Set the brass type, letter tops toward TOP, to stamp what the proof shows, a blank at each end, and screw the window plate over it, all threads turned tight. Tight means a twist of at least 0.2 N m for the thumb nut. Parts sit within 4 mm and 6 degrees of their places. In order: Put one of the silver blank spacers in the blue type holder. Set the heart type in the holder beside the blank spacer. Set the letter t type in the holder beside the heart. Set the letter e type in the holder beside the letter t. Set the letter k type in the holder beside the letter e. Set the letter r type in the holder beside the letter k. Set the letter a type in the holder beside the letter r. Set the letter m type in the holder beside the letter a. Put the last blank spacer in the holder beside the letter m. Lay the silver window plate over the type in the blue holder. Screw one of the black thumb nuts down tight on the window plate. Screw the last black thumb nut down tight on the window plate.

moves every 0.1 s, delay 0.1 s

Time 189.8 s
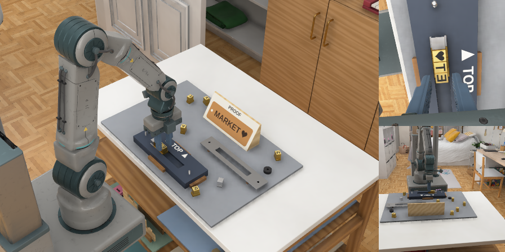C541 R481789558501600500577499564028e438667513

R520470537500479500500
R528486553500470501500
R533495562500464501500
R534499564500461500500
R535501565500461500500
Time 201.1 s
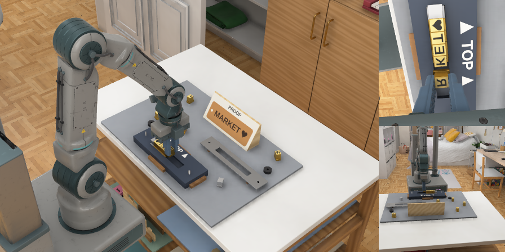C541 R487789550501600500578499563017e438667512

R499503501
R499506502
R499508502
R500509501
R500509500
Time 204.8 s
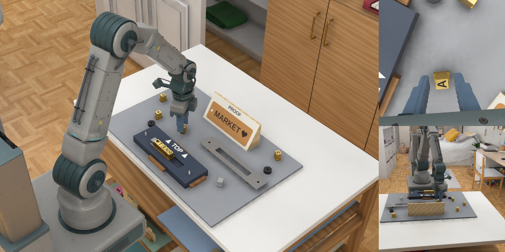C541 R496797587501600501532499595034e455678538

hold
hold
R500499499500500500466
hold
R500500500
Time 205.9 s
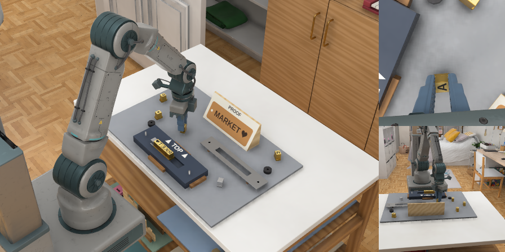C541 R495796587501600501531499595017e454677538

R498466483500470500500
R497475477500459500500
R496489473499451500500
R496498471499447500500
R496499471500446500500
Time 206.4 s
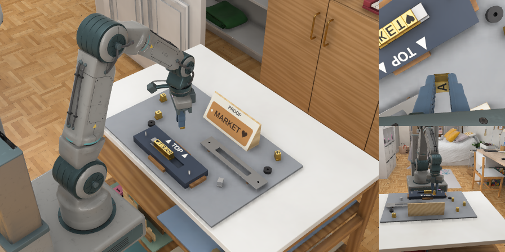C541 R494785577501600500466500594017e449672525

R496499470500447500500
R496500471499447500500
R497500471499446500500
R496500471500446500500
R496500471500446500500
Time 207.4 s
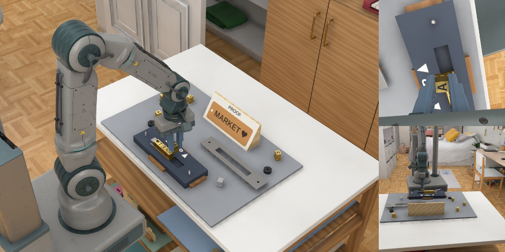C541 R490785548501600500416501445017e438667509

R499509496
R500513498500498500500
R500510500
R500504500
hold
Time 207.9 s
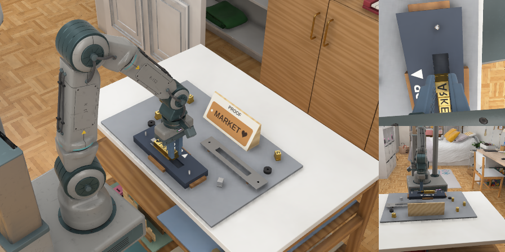C541 R490789546501600500422501437017e440667509

hold
R499502502
R497506503
R498508503
R499508501
R500508500
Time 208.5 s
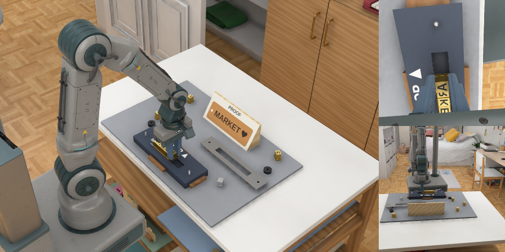C541 R489791547501600500422501437017e442668511

R500508500
R499505501
hold
R499500501
hold
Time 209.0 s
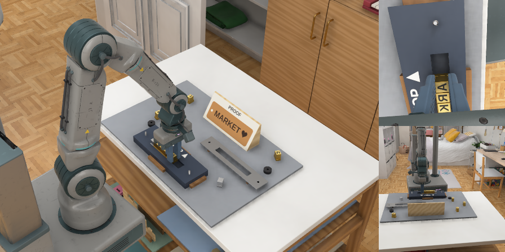C541 R489794547501600500422501437017e444668512

R500500501
hold
R500500500500500500511
R500500500
hold
hold
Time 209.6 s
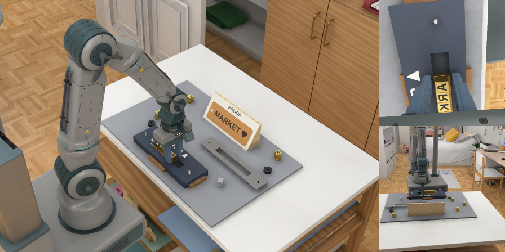C541 R489794548501600500422501437028e444668512

R500498500
R500490500
R501481500
R505474501500504500500
R514473501500510500506
R533482503500524500500
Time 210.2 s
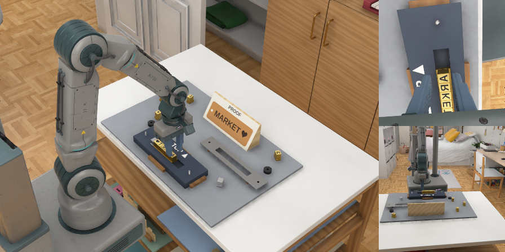C541 R490786548501600500420501440028e439667509

R551493504500538500500
R566500506500548501500
R573501506500553500500
R575500507500555500500
R575500507500555500500
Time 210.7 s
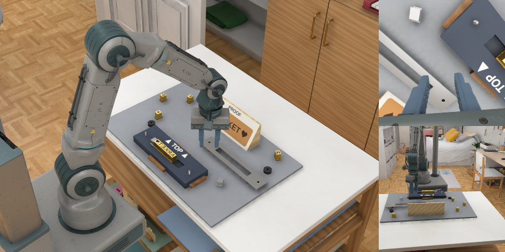C541 R520783550500600500401500511034e455671515

R575500507500555499500
R575503506500555499500
R573511507501554499500
R568521507501550499500
R552525505500538500500
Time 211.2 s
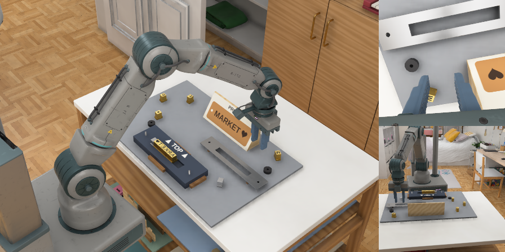C541 R558785554500600500453500588034e480686528

R534522504500525500500
R516512502500512499500
R505504500
R500500500501500499500
hold
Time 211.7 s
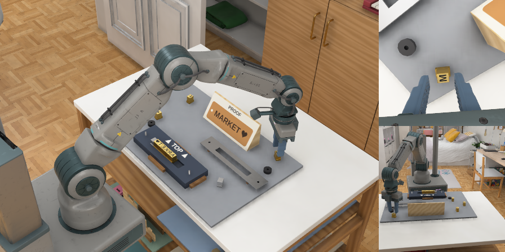C541 R570793555501600500483500598034e492699534

hold
R498507501
R497514501
R498515501
R500509500
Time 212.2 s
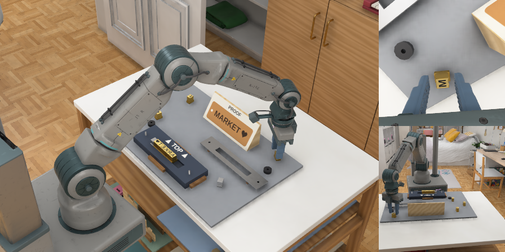C541 R570796555501600500482500598034e492700534

R500504500
hold
hold
R500499500500499500466
hold
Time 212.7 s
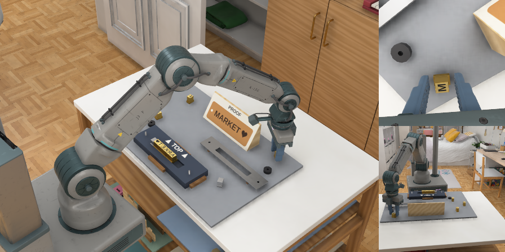C541 R570798555501600500482500598034e493700535

hold
R500500500
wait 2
R499490500
R496480499500498500500
R484468497500488500500
R469465495499476500500
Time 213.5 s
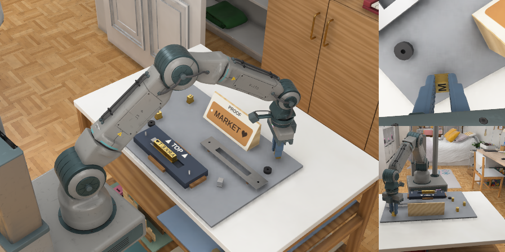C541 R569794555501600500481500598017e491699534

R449474492499461500500
R434488491500450500500
R426497489500444500500
R425499488499442500500
R424500488499442501500
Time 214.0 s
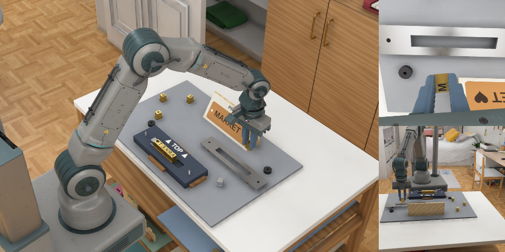C541 R543784551502600500422501562017e472680523

R425500489499442501500
R425500489500442501500
R428500489500444500500
R441500490500454500500
R456500493499467501500
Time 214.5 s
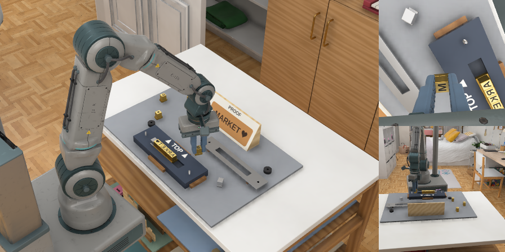C541 R505784545502600500406502465017e446668511

R476502497499481501500
R491505499
R499510500
R500514500
R500510500
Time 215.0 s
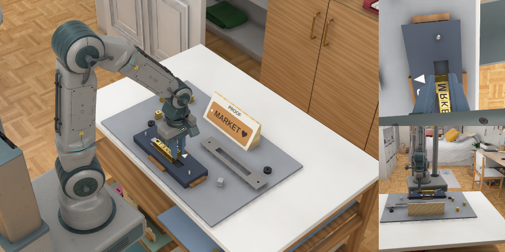C541 R492786543501600500422501437017e439667508

R500504500
hold
hold
R499503502
R498505503
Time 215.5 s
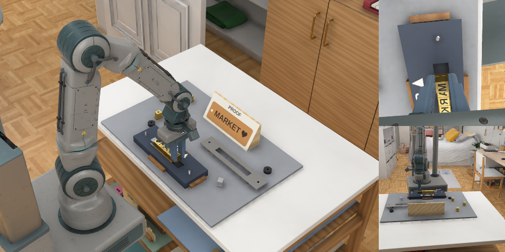C541 R492789543501600500422501437017e441667509

R499508502500499500500
R500508501
R500509500
R500507500
R499505501
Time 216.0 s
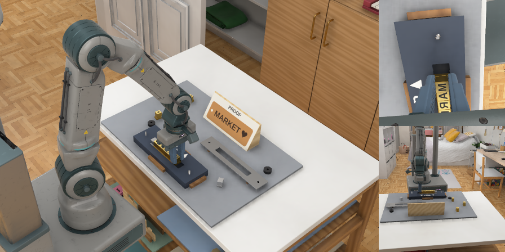C541 R492793544501600500423501437017e444668511

hold
hold
R499501501
hold
hold
R500501500500500500511
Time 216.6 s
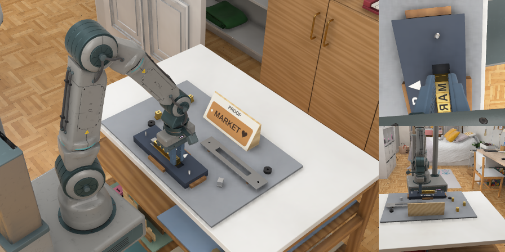C541 R492794544501600500422501437017e445668511

hold
hold
hold
R500498500
R500491500
R500484500
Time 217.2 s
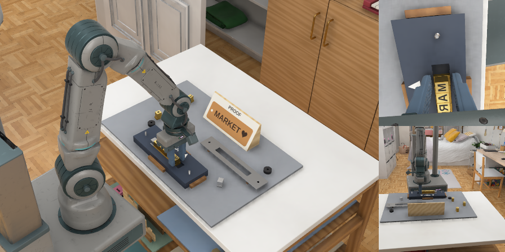C541 R492794544501600500423501437028e445668511

R500484500
R503489499500499500506
R513495494500494501500
R526498487500489500500
R541500478500482500500
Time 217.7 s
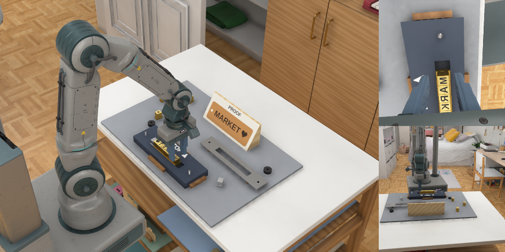C541 R493788544501600500425501434034e441667509

R551501473500476500500
R556504470500474500500
R554507471500475500500
R541512478500481500500
R526516486500487499500
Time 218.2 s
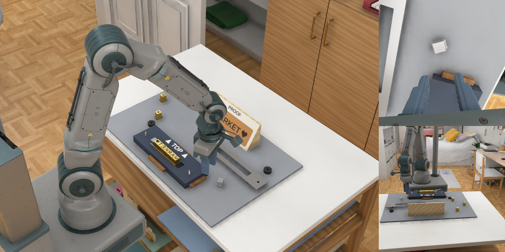C541 R518789530501600500455500411034e457671509

R512512494
R504504498500498499500
hold
hold
R500507501500499500500
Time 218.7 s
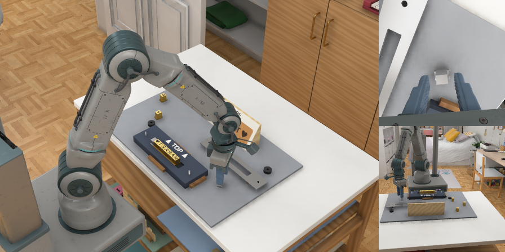C541 R525794526501600500466501406034e464674508

R500512501
R500513500500499500500
R500508500
R500504500
hold
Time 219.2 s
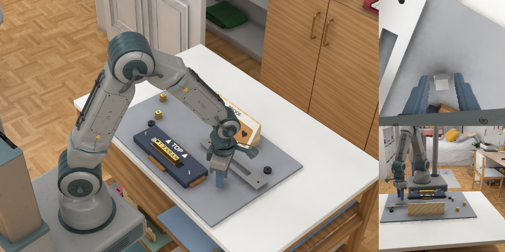C541 R525798527501600500467501405034e467675509

hold
R500500500500500500466
hold
hold
hold
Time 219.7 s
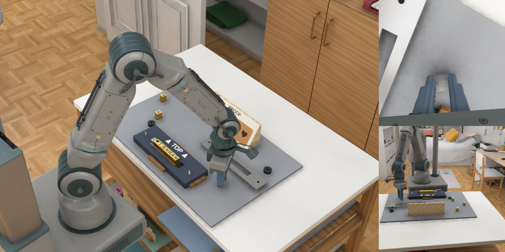C541 R525799527501600500467501405016e468675509

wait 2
R498490501500501500500
R494480502500503500500
R481469508500510500500
R467467515500517500500
R453476522500524500500
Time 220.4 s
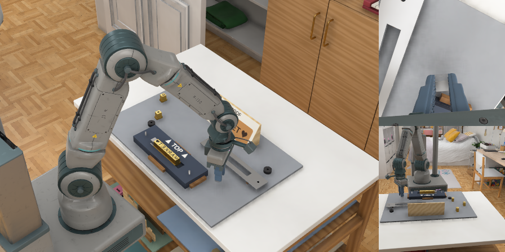C541 R522792528501600500461501408016e460672508

R446490524500528501500
R449499522500527501500
R458500518500522501500
R474501511500514501500
R488504506500507501500
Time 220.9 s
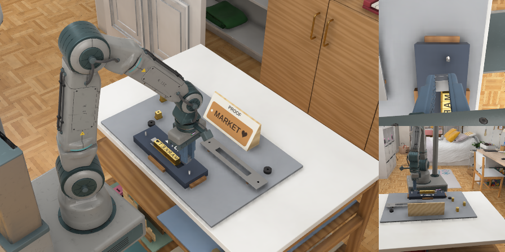C541 R500785538502600500429501430016e440667508

R497510502
R499513500
R500510500
hold
hold
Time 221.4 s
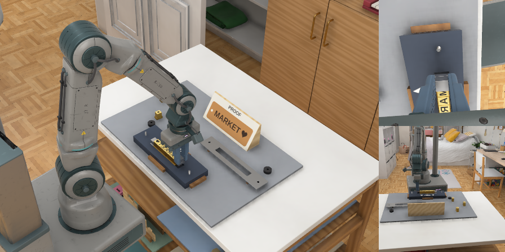C541 R495790540501600500422500437016e442667509

hold
R499503501
R498506502500499500500
R498508502
R499508501
R500508500
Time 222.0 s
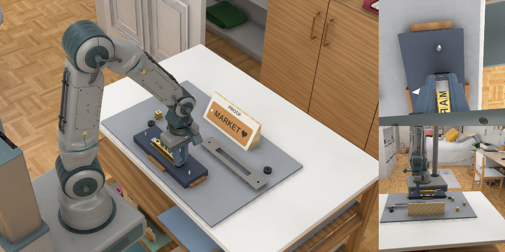C541 R494792541501600500423500436016e444668510

R500508500
hold
R500502500
hold
hold
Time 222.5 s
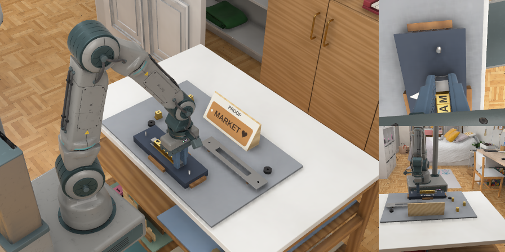C541 R494795541501600500423501436016e446668511

R500500500500500500511
hold
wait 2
R500499500
R500491500
R500482500
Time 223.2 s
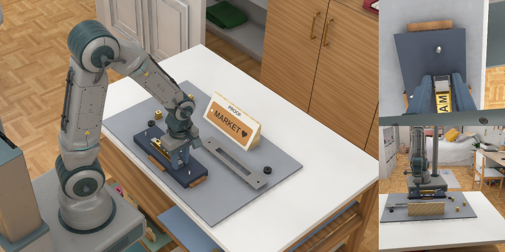C541 R494795541501600500423501436027e446668511

R502480500
R508485500500500500536
R524492501
R541497501
R559500502
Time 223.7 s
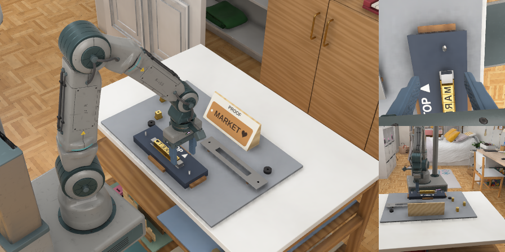C541 R498787541501600500423501436063e443668509

R569501502500501500500
R571502502
R567505502
R551510501
R533514501
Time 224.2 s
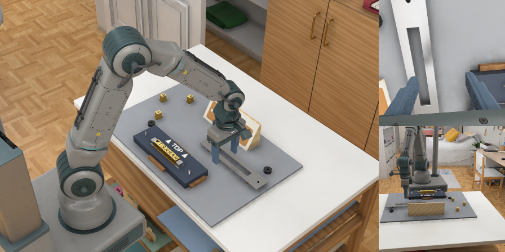C541 R531788542500600500422500437063e467675515

R515510501
R505504500
hold
hold
R500506500
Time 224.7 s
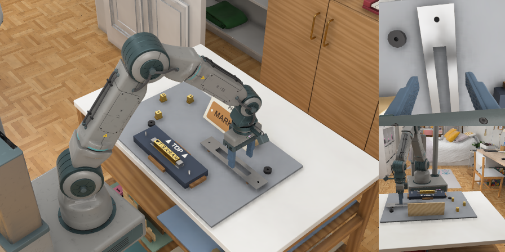C541 R540792542501600500422500437063e475680516

R500512500
R500515500
R500514500
R500511500
R500508500
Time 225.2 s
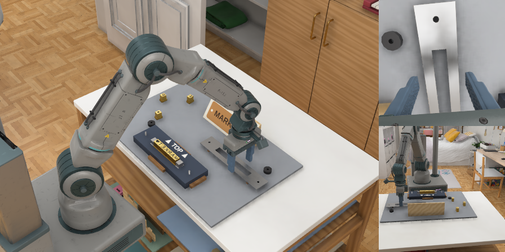C541 R540797542501600500422500437063e477682517

R500504500
hold
R500500500
R500500500500500500460
R500500500500500500460
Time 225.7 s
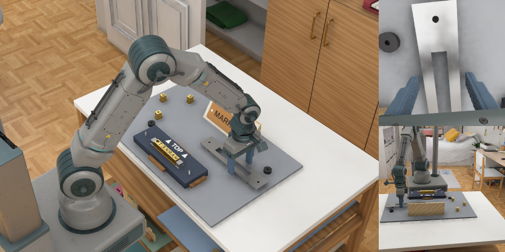C541 R540799542501600500422501437063e478682517

R500500500500500500460
R500500500500500500490
R500500500500500500490
R500500500500500500490
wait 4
R498490500
R493480501
R480472503
R465471504
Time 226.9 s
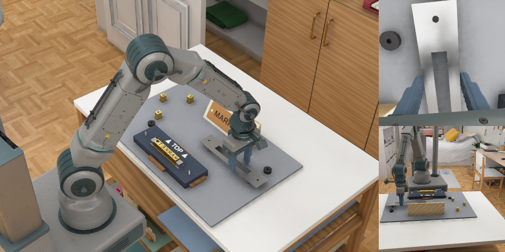C541 R539796542501600499422500437049e476681517

R451480505
R442491506
R438499507
R438499508
R440499507
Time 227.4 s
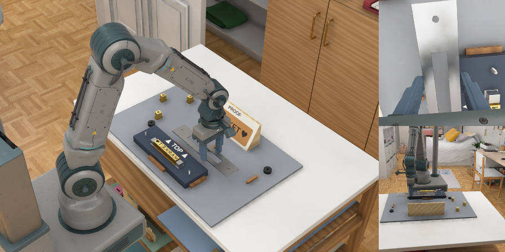C541 R514788545501600500422501437049e456671513

R444499506
R458501504
R472503503
R487503502
R496500501
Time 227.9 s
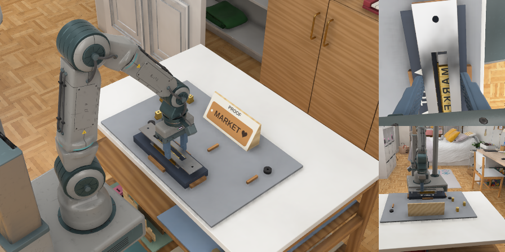C541 R490789548501600500422501437049e440667510

hold
hold
R500502500
R499504501501500500500
R499505501
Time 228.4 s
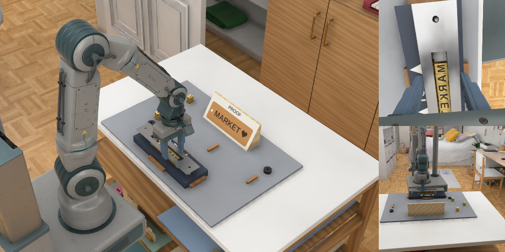C541 R489789548501600500422501437049e440667510

R500505500
R500506500
R500506500
hold
hold
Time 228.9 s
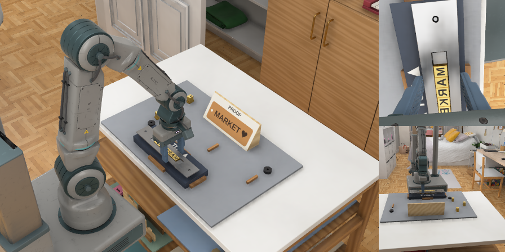C541 R488793548501600500422501437049e443668511

hold
R500502500
R500505500
R500506500
R500504500
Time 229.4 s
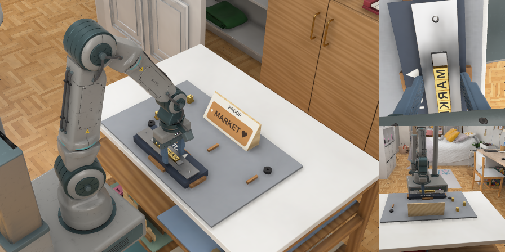C541 R489794548501600500422501437049e444668512

R500502500
hold
hold
R500500500500500500510
hold
hold
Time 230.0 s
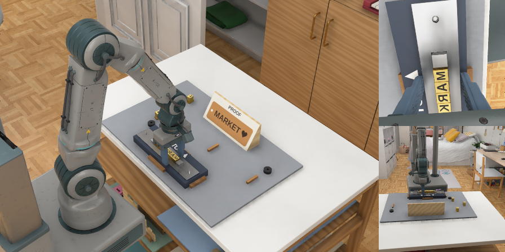C541 R489796548501600500422501437058e445668513

hold
R500498500
R500490500
R499482501
R496480509500502500500
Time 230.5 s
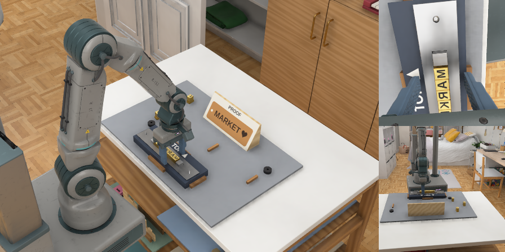C541 R489793548501600500422501437059e444668512

R492483521500505500480
R484490541500509500500
R478496557500513500500
R473500567500515501500
R472502570500515501500
